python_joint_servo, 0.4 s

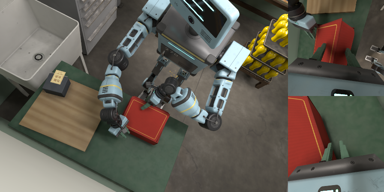R joints 97 6 -72 42 -83 69 -63, 650 7 89, 0 58 -82, 100 0 0, 23. L joints 90 21 -68 121 -130 94 0, 462 -1 189, 43 -28 -86, -90 -14 -41, 62. Torso joints 426. Base. Camera 832 46 1137, -39 -8 -92, -55 82 17
right.servo_j([1.689, 0.106, -1.253, 0.729, -1.445, 1.203, -1.097])
right.gripper.move(0.023)
left.servo_j([1.578, 0.371, -1.179, 2.104, -2.268, 1.644, 0.004])
left.gripper.move(0.062)
torso.move(0.426)
base.move(0.000, 0.000, 0.000)

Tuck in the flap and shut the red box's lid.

right.servo_j([1.685, 0.108, -1.254, 0.740, -1.445, 1.200, -1.091])
right.gripper.move(0.024)
left.servo_j([1.577, 0.379, -1.179, 2.089, -2.276, 1.628, -0.012])
